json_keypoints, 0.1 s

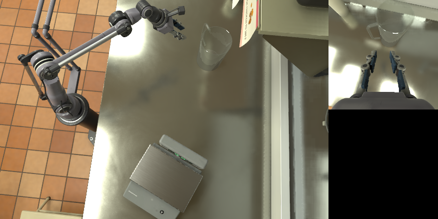R 511 334 1148, 59 15 -80, 22 -98 -2, 36. Camera 497 -223 2092, -3 22 -98, 100 10 0
{"arm": {"points": [440.8, 315.9, 1243.5, 504.9, 361.3, 1148.5, 517.3, 306.4, 1147.4]}}

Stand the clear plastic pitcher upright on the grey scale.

{"arm": {"points": [455.2, 349.0, 1210.2, 529.3, 398.7, 1125.2, 543.8, 344.3, 1124.6]}}
